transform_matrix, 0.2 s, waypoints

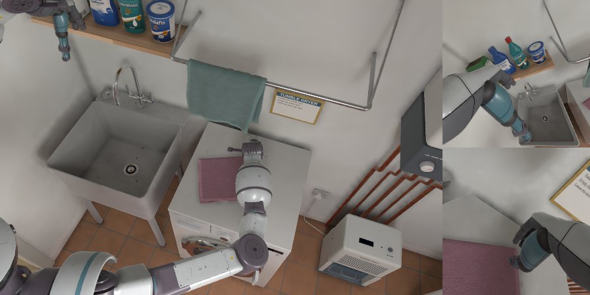R 775 -669 935, 4 -1 -100, 96 -27 4, 33, tips 22 31 153, 30 85 154, 6 86 154. L 686 -62 1649, 0 0 -100, -100 0 0, 119, tips 21 13 152, 30 -130 154, 6 -130 154. Camera -98 -508 2265, 56 -1 -83, 3 -100 4
right matrix: 0.268 0.963 0.040 0.775 0.964 -0.268 -0.007 -0.669 0.004 0.040 -0.999 0.935; gripper: 0.033; thumb: 0.022 0.031 0.153; index: 0.030 0.085 0.154; middle: 0.006 0.086 0.154
left matrix: 0.001 -1.000 0.000 0.686 -1.000 -0.001 -0.001 -0.062 0.001 0.000 -1.000 1.649; gripper: 0.119; thumb: 0.021 0.013 0.152; index: 0.030 -0.130 0.154; middle: 0.006 -0.130 0.154

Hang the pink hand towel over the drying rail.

right matrix: 0.268 0.963 0.040 0.774 0.964 -0.268 -0.007 -0.669 0.004 0.040 -0.999 0.919; gripper: 0.034; index: 0.030 0.085 0.155
